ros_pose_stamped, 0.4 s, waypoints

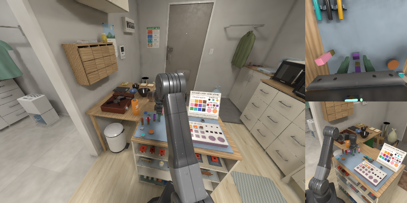R 492 404 59, 0 -1 -100, -89 -46 1, 42. Base. Camera -96 55 639, 69 50 -52, 58 -81 0
pose: {position: {x: 0.4916, y: 0.4039, z: 0.0585}, orientation: {x: 0.856, y: -0.518, z: 0.001, w: 0.004}}
gripper: {position: 0.0417}
base: {forward: 0.0000, left: 0.0000, turn_left: 0.000}

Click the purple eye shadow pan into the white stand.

pose: {position: {x: 0.4914, y: 0.4071, z: 0.0537}, orientation: {x: 0.854, y: -0.519, z: 0.000, w: 0.000}}
base: {forward: 0.0001, left: 0.0001, turn_left: 0.000}
